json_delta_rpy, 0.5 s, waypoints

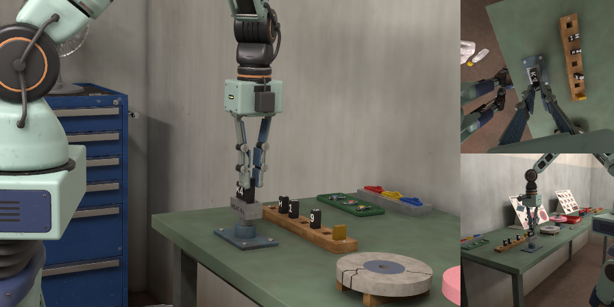R 388 320 979, 0 0 -100, 91 42 0, 15. Base. Camera 257 -1061 1287, 6 98 -19, 100 -6 3

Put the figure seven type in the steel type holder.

{"arm": {"position": {"x": -2.1, "y": 2.3, "z": -11.0}, "rotation": {"roll": -0.2, "pitch": 0.0, "yaw": 0.1}, "grip": 0.00}, "base": {"forward": 0.0, "left": -0.3, "turn_left": 0.0}}
